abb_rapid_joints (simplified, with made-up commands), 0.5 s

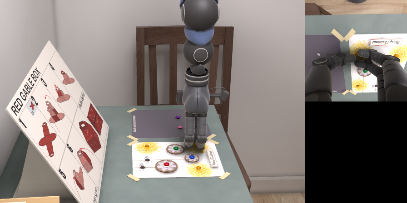R joints -42 120 13 127 -51 0 96, 528 -487 807, 0 0 -100, 71 71 0, 0, tips 0 -13 158, 15 13 161, -15 6 158. Torso joints 640. Base. Camera 1353 212 1426, -63 -66 -42, -73 69 1
MoveAbsJ [-41.6,120.1,12.7,126.7,-51.0,-0.2,96.2], v10, fine, tool0;
g_MoveTo 0.0;
Set_thumb [0.0,-12.9,157.7];
Set_index [15.2,12.8,161.3];
Set_middle [-15.2,6.3,157.8];
Set_torso [639.6];
Set_base [0.0,0.0,0.0];

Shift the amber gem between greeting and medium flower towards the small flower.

MoveAbsJ [-39.7,120.1,12.4,127.1,-52.1,0.9,96.4], v30, fine, tool0;
Set_thumb [0.0,-9.0,155.4];
Set_index [15.2,4.7,157.1];
Set_middle [-15.2,5.8,157.9];
Set_base [-0.1,-0.1,0.0];
